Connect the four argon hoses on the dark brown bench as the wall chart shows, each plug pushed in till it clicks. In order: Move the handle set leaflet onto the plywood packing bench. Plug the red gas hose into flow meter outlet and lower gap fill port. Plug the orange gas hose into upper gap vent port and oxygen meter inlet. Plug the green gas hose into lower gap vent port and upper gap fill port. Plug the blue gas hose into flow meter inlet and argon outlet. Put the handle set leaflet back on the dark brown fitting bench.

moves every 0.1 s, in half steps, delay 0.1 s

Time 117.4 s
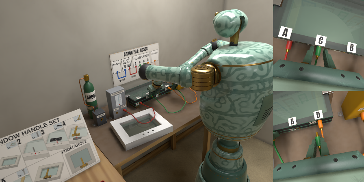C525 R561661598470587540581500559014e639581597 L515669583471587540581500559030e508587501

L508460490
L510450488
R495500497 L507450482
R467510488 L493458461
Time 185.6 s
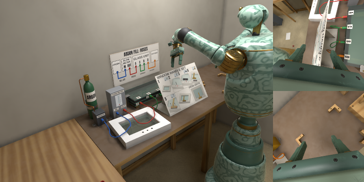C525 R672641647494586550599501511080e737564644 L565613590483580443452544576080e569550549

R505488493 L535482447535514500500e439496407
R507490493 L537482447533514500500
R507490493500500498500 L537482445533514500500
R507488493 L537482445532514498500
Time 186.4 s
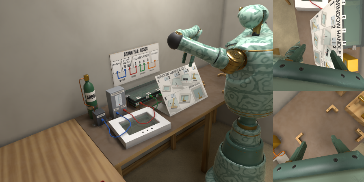C525 R675636644495586550599500511080e740562642 L580605568475596492471500596080e550551515

hold
hold
hold
hold
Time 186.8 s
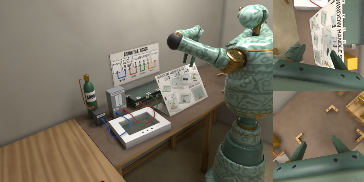C525 R675636644495587550599500511080e740562642 L580605567475597493472500596080e550551514

hold
hold
hold
hold
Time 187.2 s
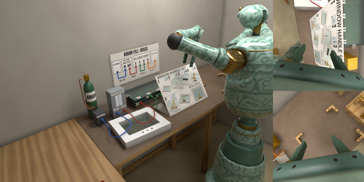C525 R675636644495587550599500511080e740562642 L580605567475597493472500596080e550551514

hold
hold
hold
hold
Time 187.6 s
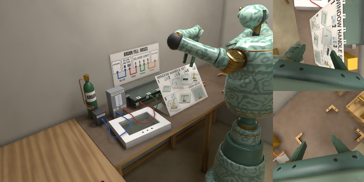C525 R675636644495587550599500511080e740562642 L580605567475597493472500596080e550551514

hold
hold
hold
hold
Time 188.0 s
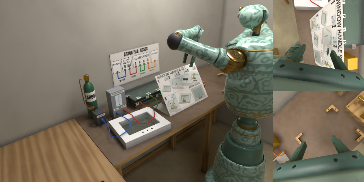C525 R675636644495587550599500511080e740562642 L580605567475597493472500596080e550551514

done
